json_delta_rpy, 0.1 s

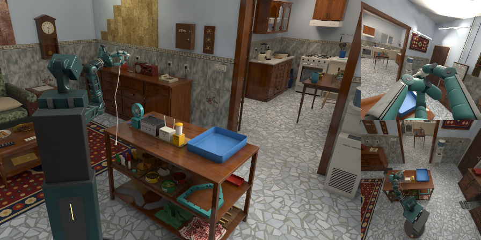R 454 -296 765, 7 -97 25, -96 -13 -25, 20, tips 0 30 107, 11 6 149, -11 6 150. Base. Camera -1292 -327 1040, 90 -18 -39, -18 -98 3

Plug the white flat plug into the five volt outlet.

{"arm": {"grip": 0.15}, "base": {"forward": 3.9, "left": 0.0, "turn_left": -0.7}}
